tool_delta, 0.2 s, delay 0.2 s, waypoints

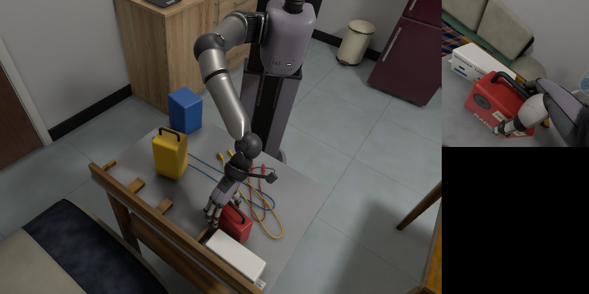R 65 710 410, 12 98 -13, -74 0 -67, 74, tips 13 -4 104, 18 83 105, 3 83 105, -10 83 102. Base. Camera 788, 5 73 68, 100 -7 0

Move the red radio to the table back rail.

R500501499499500499489t500506500i500494500m500495500r500495500 B500500500
